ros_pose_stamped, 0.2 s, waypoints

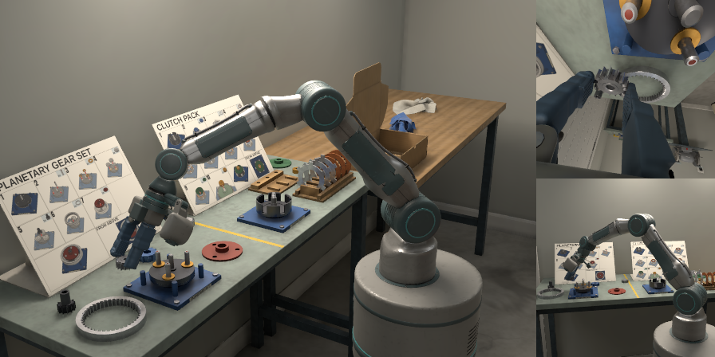R 522 554 94, 17 52 -84, -95 31 0, 48. Base. Camera -450 1593 838, 46 -81 -36, -87 -49 -2
pose: {position: {x: 0.5217, y: 0.5545, z: 0.0937}, orientation: {x: -0.562, y: 0.776, z: 0.166, w: 0.232}}
gripper: {position: 0.0484}
base: {forward: 0.0000, left: 0.0000, turn_left: 0.000}

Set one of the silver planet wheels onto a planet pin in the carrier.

pose: {position: {x: 0.4894, y: 0.5366, z: 0.1114}, orientation: {x: -0.624, y: 0.728, z: 0.184, w: 0.216}}
gripper: {position: 0.0389}
base: {forward: 0.0000, left: -0.0002, turn_left: 0.000}
